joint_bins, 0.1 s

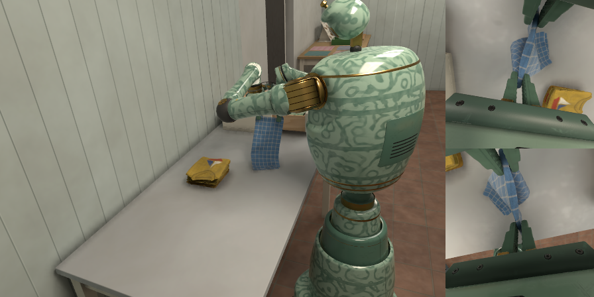R joints 73 0 -69 99 114 -140 106, 402 71 999, 12 6 -99, 58 -82 2, 9. L joints 75 29 -63 96 127 -133 -36, 485 126 1002, -6 -8 -100, -56 83 -3, 11. Torso joints 343. Base. Camera -748 939 1558, 81 -40 -43, -48 -87 -9

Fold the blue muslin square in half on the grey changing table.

136 127 131 127 139 125 132 11 138 129 125 127 139 124 132 12 128 128 128 128
